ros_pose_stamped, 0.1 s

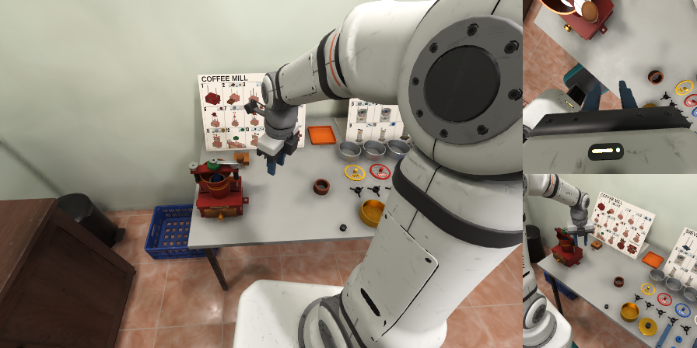R 420 153 252, 0 1 -100, 86 -52 -1, 32. Base. Camera -1 156 731, 63 5 -78, 8 -100 0
pose: {position: {x: 0.4200, y: 0.1528, z: 0.2516}, orientation: {x: -0.871, y: -0.491, z: -0.003, w: 0.005}}
gripper: {position: 0.0319}
base: {forward: 0.0000, left: 0.0000, turn_left: 0.000}

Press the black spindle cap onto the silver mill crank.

pose: {position: {x: 0.4131, y: 0.1089, z: 0.2143}, orientation: {x: -0.909, y: -0.417, z: -0.002, w: 0.000}}
base: {forward: -0.0001, left: 0.0000, turn_left: -0.001}
